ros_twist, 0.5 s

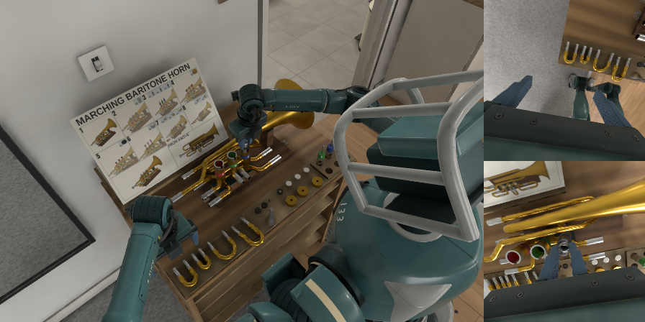R 545 -52 184, 16 0 -99, 0 -100 0, 20. L 349 329 247, 1 0 -100, 0 -100 0, 110. Base. Camera -20 396 1037, 48 -37 -80, -64 -77 -3

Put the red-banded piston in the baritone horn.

right_twist: {linear: {x: 0.001, y: 0.000, z: -0.008}, angular: {x: 0.00, y: 0.00, z: 0.00}}
right_gripper: {position: 0.035}
left_twist: {linear: {x: 0.000, y: 0.000, z: 0.000}, angular: {x: 0.00, y: 0.00, z: 0.00}}
left_gripper: {position: 0.110}
cmd_vel: {linear: {x: 0.000, y: 0.000}, angular: {z: 0.000}}
